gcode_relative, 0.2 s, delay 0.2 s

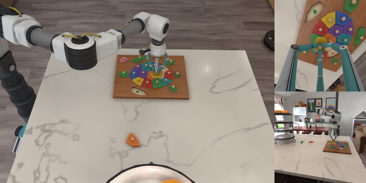R 289 -764 97, 2 -3 -100, 96 28 1, 8, tips 0 -10 198, 8 5 199, -9 5 198. Base. Camera -501 -992 1013, 55 24 -80, 39 -92 0

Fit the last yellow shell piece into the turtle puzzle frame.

G91 G1 X11.4 Y-1.0 Z0.6 A-0.2 B-0.9 C17.8 S14.4
